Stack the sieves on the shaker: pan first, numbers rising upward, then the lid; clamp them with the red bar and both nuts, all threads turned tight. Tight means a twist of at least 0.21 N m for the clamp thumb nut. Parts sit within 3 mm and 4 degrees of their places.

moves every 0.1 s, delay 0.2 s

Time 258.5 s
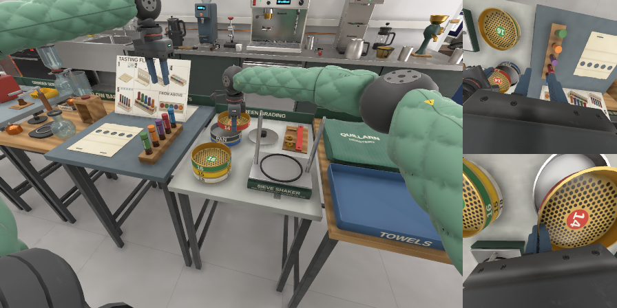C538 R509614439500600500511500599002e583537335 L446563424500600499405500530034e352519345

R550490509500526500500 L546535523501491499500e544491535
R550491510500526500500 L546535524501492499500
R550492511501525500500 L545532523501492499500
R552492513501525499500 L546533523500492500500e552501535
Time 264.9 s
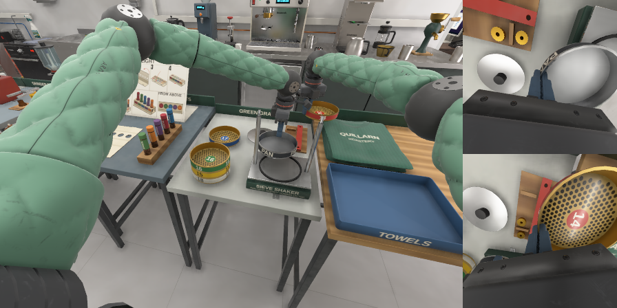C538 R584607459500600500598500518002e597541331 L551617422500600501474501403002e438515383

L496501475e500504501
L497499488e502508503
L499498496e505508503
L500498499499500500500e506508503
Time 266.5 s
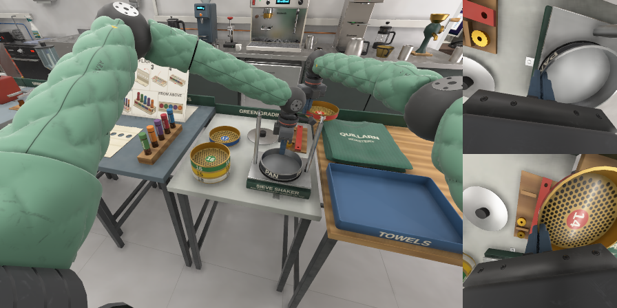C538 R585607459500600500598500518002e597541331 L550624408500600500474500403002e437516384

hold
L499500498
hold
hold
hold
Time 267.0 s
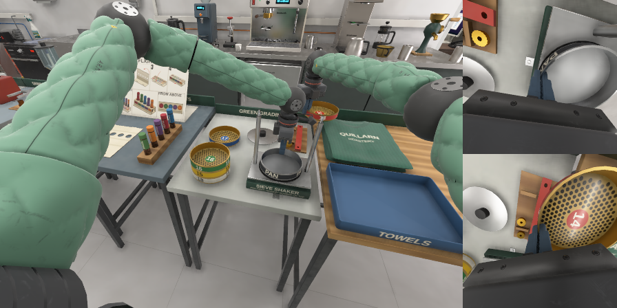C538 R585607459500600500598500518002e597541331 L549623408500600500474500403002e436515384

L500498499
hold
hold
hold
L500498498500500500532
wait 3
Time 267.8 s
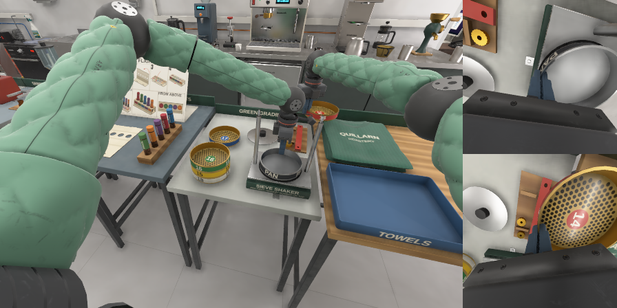C538 R585607459500600500598500518002e597541331 L549623408500600500474500403016e436515383

hold
R500498497 L501499499
R497498495500502500500 L501493499
R489497489500507500500 L501479498
R480495482501514499500 L497467500500504500500
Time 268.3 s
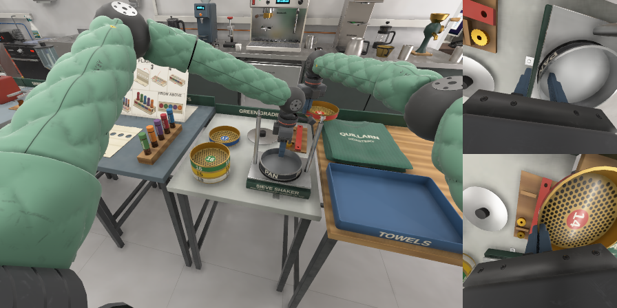C538 R584607459500600500599500517002e597540331 L549623408500600500474500403034e436515383

R470495474501523499500 L489465506500514500500e490496498
R464497469500529500500 L479466513500525500500e482500498
R462498468500531500500 L469466517500533500500e473505498
R463500469500531500500 L462466517500536500500e467505496
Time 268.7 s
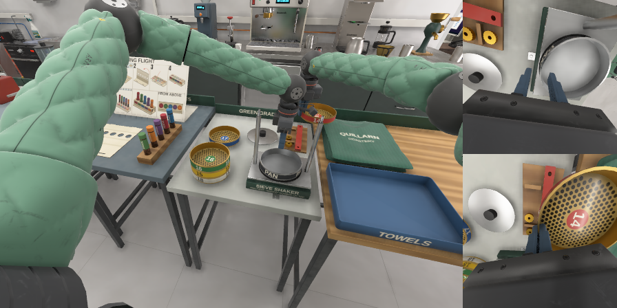C538 R572606449500600501599500485002e606532326 L544609411500600500455500411034e428511382

R464501470500532500500 L458466513500538500500e464505494
R465501470500531500500 L457468505500538501500e463506493
R466501469499531500500 L455470497500537501500e460507491
R469501467499531500500 L454474488500537500500e457507488
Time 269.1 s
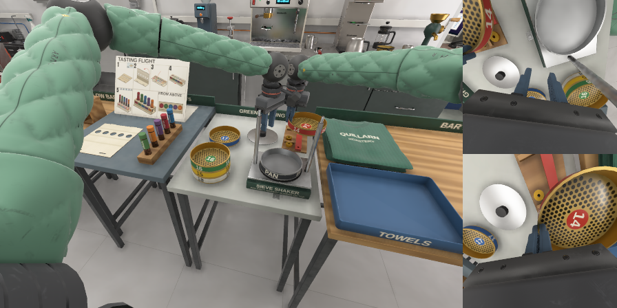C538 R558607438500600501584500446002e610524323 L529596417501600500418500442034e409511377

R473503465500531500500 L455481478500537500500e457509486
R479504461500531500500 L458487469500538501500e458511485
R487505459499528500500 L464496461500538501500e462513486
R494505461499521500500 L470506456500538501500e466517488
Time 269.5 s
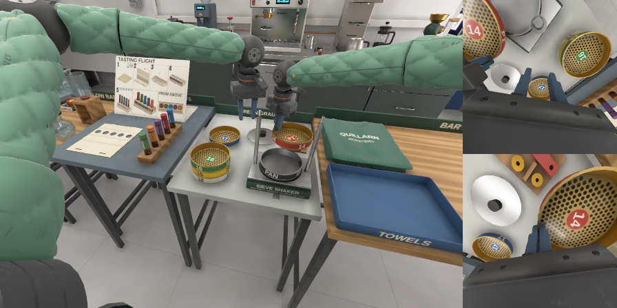C538 R545609424500600501549501413002e612515320 L509587411501600500400501495034e388513370

R495504469499511500500 L474518455500537501500e471520490
R497501480 L479528459499536501500e477521493
R498501490 L484535466499536500500e485523497
R500499497 L489534476499531500500e491521500
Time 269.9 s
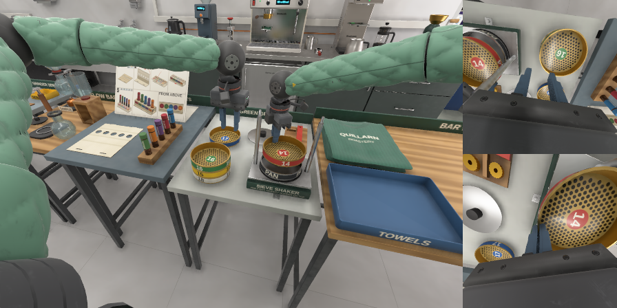C538 R541612410500600501526501403002e615509316 L496592394500600501413500550034e373521365

L493526486500522500500e497515502
L497516493500513500500
hold
hold
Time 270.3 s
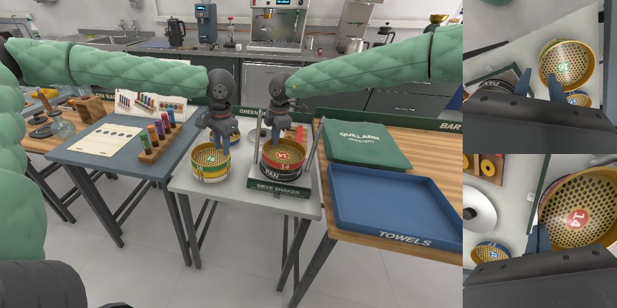C538 R541612408500600500526500403002e615509316 L491605385500600500440500580034e369527364

hold
hold
hold
hold
L501499498
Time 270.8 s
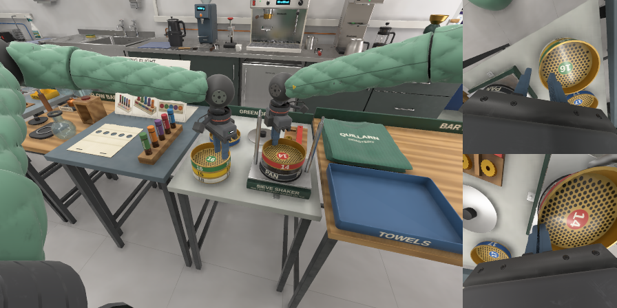C538 R541612408500600500526500403002e615509316 L491607385500600500442500581034e369527364

hold
L501498499
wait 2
R501504498498500501500 L500515499
R501510498497500502500 L499531500501501501500
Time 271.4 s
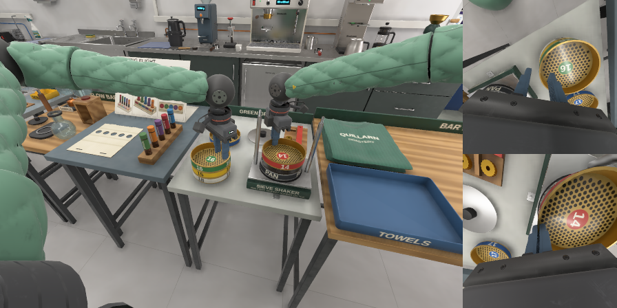C538 R541612408500600500526500403002e615509316 L491607385500600500442500581034e369527364

R500512499 L499532500
R500509499499500500500 L501524499500500500500e507509507
R500503498 L500514498e507505505
L500508498
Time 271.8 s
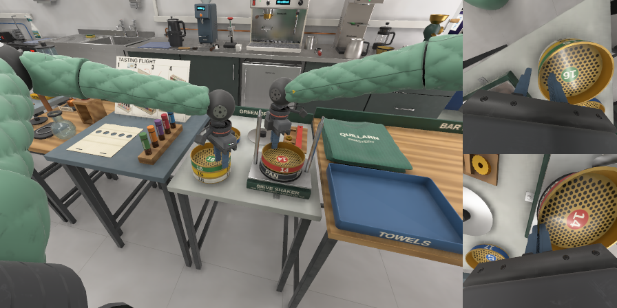C538 R541617408499600498526498403002e615513317 L491619385500600500442500582034e371532366

hold
R501500498 L501500499
L501499499500500500466
hold
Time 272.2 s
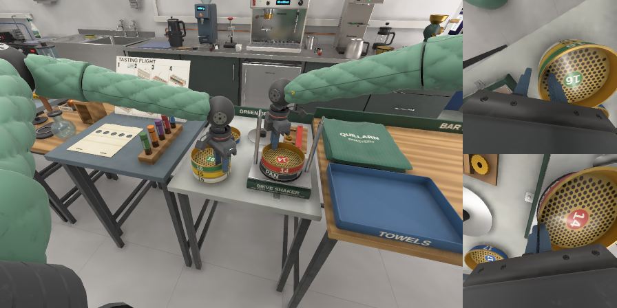C538 R541617408499600498526498404002e615513318 L491622385500600500442500582034e371532367

hold
hold
hold
hold
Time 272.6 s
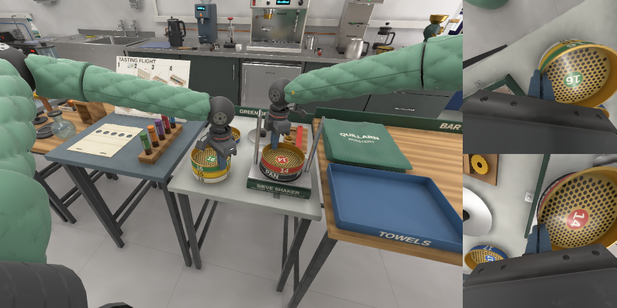C538 R541617408499600498526498404002e615513318 L491622385500600500442500582003e371532367

hold
hold
R500498499500500500500
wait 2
R501498498
R500498498
hold
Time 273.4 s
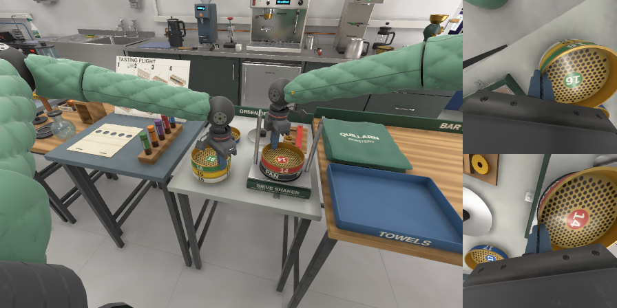C538 R541617408499600498526498404002e615513317 L491622385500600500442500582003e371532367

R500498499
hold
R501498499500500500532
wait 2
R500498498
hold
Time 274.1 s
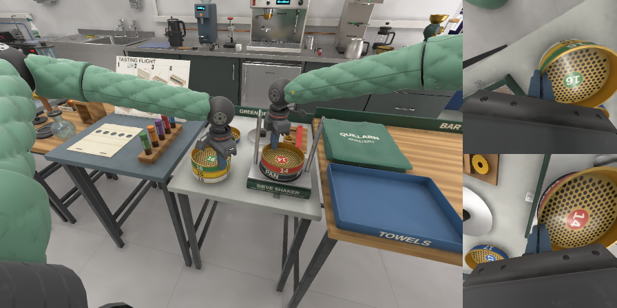C538 R541617408499600498526498404019e615513317 L491622385500600500442500582003e371532367

hold
R501495499 L500497499
R501482498500500501500 L500490499
R500471500 L498481499501501500500
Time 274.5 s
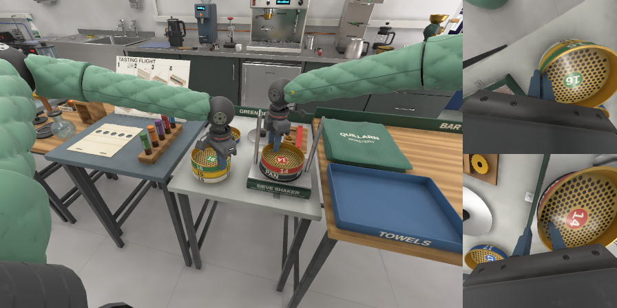C538 R541616408499600498526498404034e615513317 L491622385500600500442500582003e371532367

R495473508500496500500 L489473500501507500500
R486482518500492500500 L477468502500512501500
R472493526501488500500 L465465505500516501500e472500478
R460500529501486499500 L457462509501518500500e467504472
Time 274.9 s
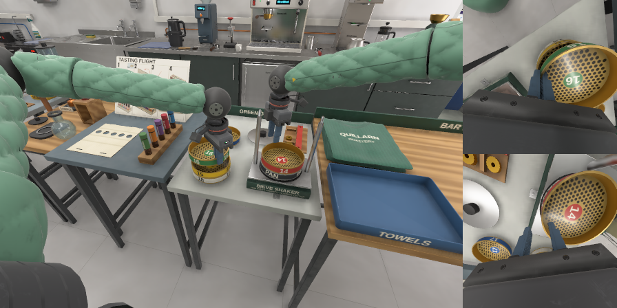C538 R536606414499600498534498406034e612511318 L484610386500600500453500588003e364531362

R450504518501485499500 L454462510500519500500e467508471
R447507501502484500500 L455464510500519501500e470510473
R450508483502483501500 L458466510501518501500e476510476
R454508469502483500500 L463469509501516501500e479511479
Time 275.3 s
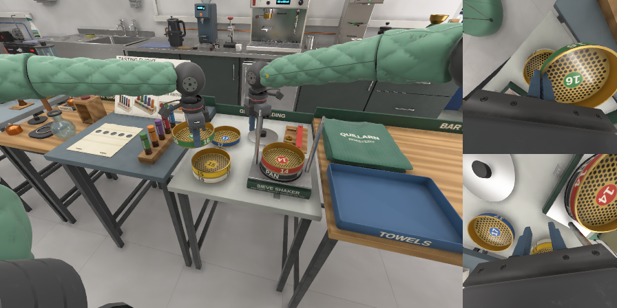C538 R518609420500600499552499415034e597516327 L467597390501600499477501597003e349534347

R461508458501484500500 L473477505501511501500e487507486
R468507452500485500500 L484486503501506501500
R477504448500488501500 L494492502
R485501451500492501500 L499496500500501500500
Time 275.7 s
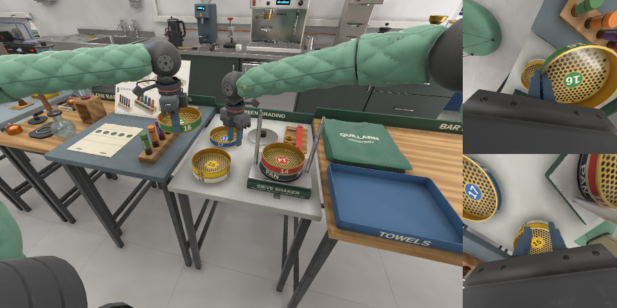C538 R500613405500600500572500430034e593515328 L455587394500600500495500600003e341538340

R493499464
R497499478499499500500
R500498489
hold
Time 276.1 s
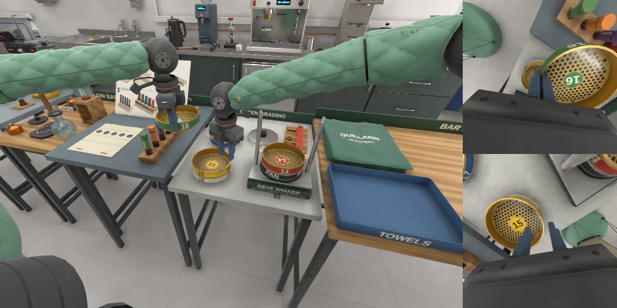C538 R495613389500600500577500436034e595511326 L454587394500600500496500600003e341538340

hold
hold
hold
R500516499501500500500
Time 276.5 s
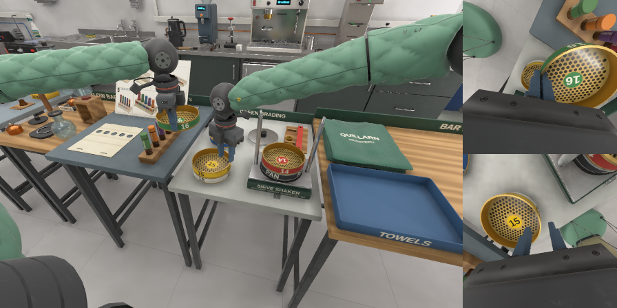C538 R495613388500600499577500436034e595511325 L454587394500600500496500600003e341538340

R499532499
R499532499
R500524499
R500515498
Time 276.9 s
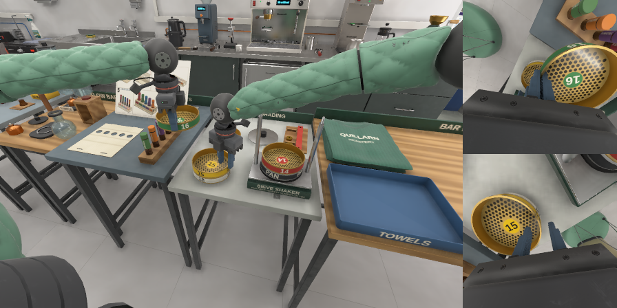C538 R495624388500600500577500436034e594516328 L454587394500600500496500600003e341538340

R500508498
R501503498
R501500499
hold
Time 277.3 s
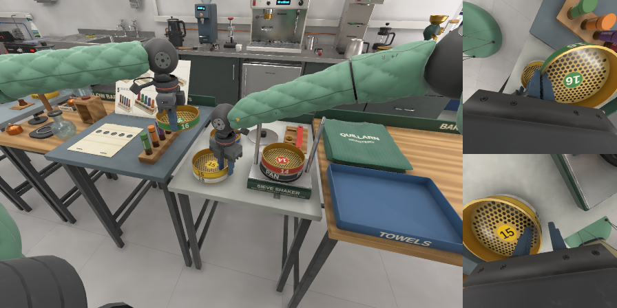C538 R495629388500600500577500436034e593519329 L454587394500600500496500600003e341538340

R500499499500500500466
hold
hold
hold
hold
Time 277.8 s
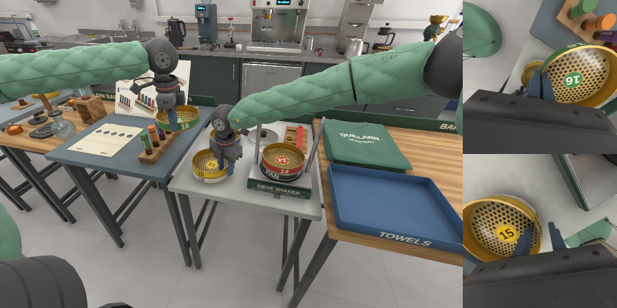C538 R495629388500600500577500436021e593519329 L454587394500600500496500600003e341538340

hold
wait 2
R501490499
R500482497500501500500e496494499
R495474487501508500500
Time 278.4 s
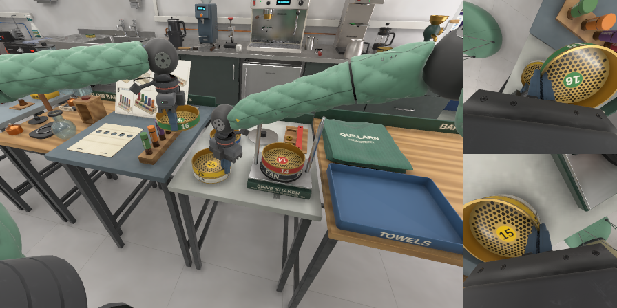C538 R495628388500600500577500436002e593518329 L454587394500600500496500600003e341538340

R490469475501516501500
R494465462500522501500
R503465452500526501500
R514469450500529501500
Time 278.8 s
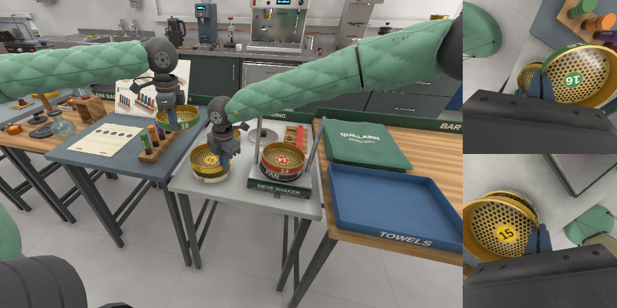C538 R492616378500600500561500421003e593505324 L454587394500600500496500600003e341538339

R523474452500530501500
R529479459499531500500
R533483466499531500500
R537488475500531500500
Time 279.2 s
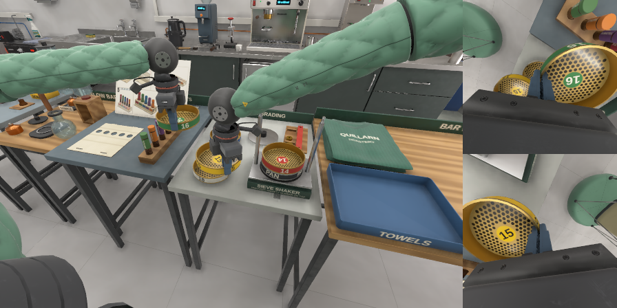C538 R501605359500600501521501402003e601487312 L454587394500600500496500600003e341538340

R541491483500529500500
R548494495500522500500
R553498506500513500500
R551501520500506500500
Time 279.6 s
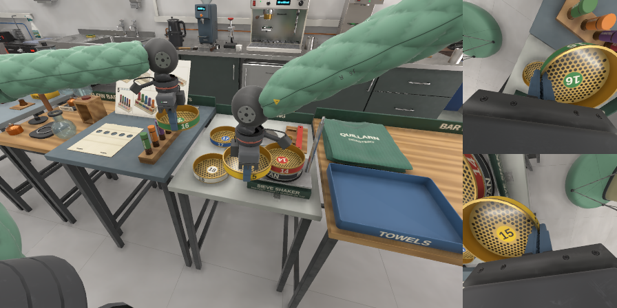C538 R515602351500600500483500402003e612478300 L454587395500600500496500600003e341538340

R547503531
R536504537
R523504537 L500498499501500500500
R513502530e497514513
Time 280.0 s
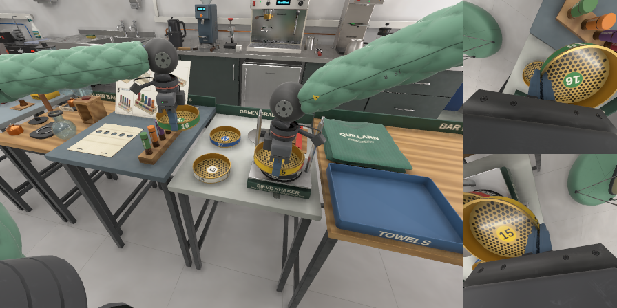C538 R537604363499600499474499403002e624484296 L453587395500600500496500600003e340538340

R507501520
R503499509
R501498502
hold
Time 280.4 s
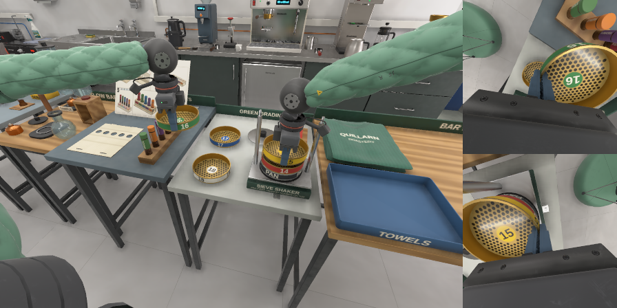C538 R542605373500600499475499403002e624487298 L454587394500600500496500600003e340538340

R500498499501500500500
L500498499
hold
hold
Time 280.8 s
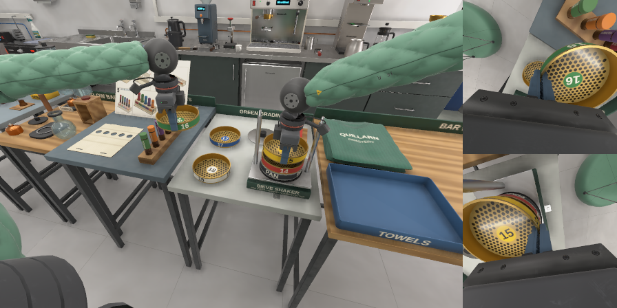C538 R541605373500600500475500403003e624487299 L454587395500600500496500600003e340538340

hold
R501503499
R501508499
R500509499
R500507499
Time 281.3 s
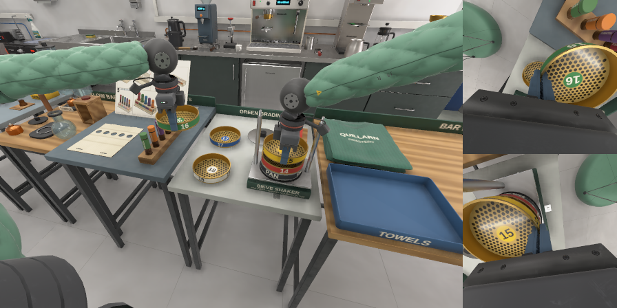C538 R541607373500600500475500403003e624488300 L454587395500600500496500600003e340538340

R500504499
hold
hold
hold
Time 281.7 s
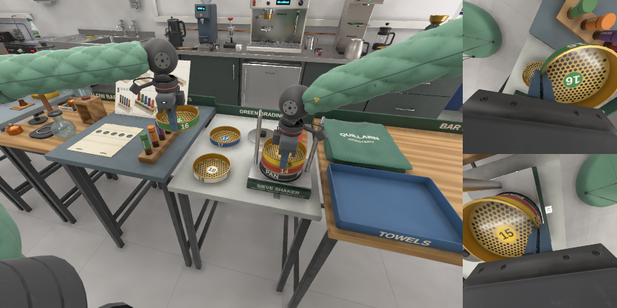C538 R541610373500600500475500403003e623489301 L454587395500600500496500600003e340538340

R501499499500500500531
hold
hold
hold
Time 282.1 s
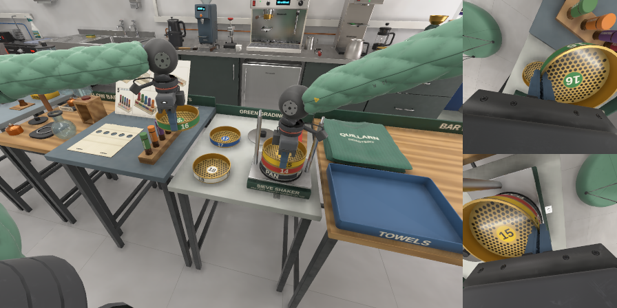C538 R541610374500600500475500403024e623489301 L454587395500600500496500600003e340538340

R500496498 L502498498
R500482498 L511499494501502500500
R501467500500498500500 L522499488501505500500
R503461509500489500500 L534499478501508501500
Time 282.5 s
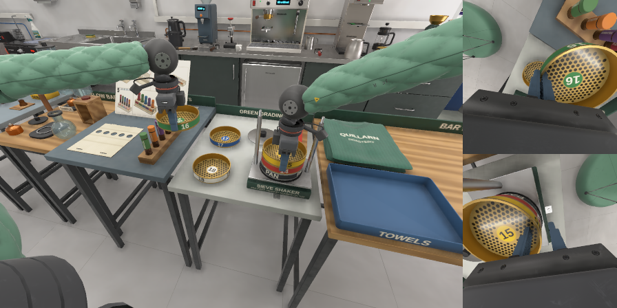C538 R541607373500600500475500403034e624488299 L456587394500600500497500600003e341538341

R505463521500479500500 L542498468501509500500e525482523
R510468538500470500500 L545497462500510500500e528479524
R516475549500464500500 L543497460500511500500e530480524
R521491554501463500500 L542498460500511500500e530481524
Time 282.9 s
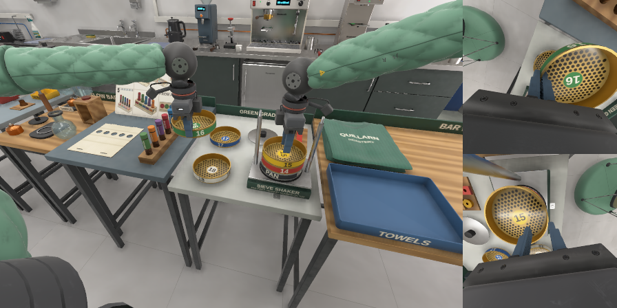C538 R544591384500600500504500400034e626489299 L472587382499600501510499599003e351530350

R524507554501463500500 L542498461500511499500e534480524
R526521551501463500500 L544500462500511499500e540482527
R526530547501463500500 L547501465501511500500e547481530
R525535541501465500500 L549503470501511500500e553482530
